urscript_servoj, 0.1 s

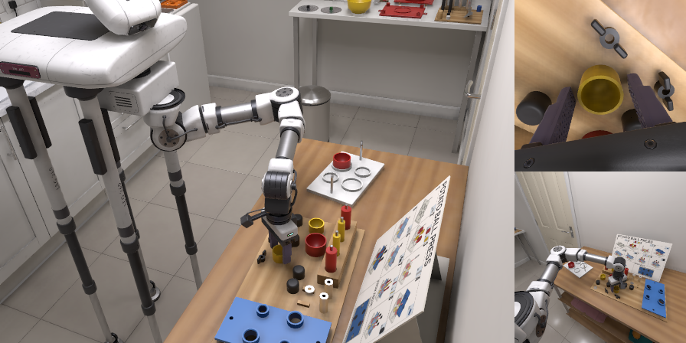R joints -33 97 92 113 84 86 50, 658 -183 34, 0 0 -100, -77 64 0, 57. Torso joints 608. Base. Camera 1005 -1050 967, -34 74 -58, 92 38 -6
servoj([-0.5700, 1.6956, 1.6030, 1.9689, 1.4667, 1.4967, 0.8740])
rq_move(123)
set_torso([0.608])
set_base([0.000, 0.000, 0.0000])

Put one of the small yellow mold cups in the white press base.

rq_move(181)
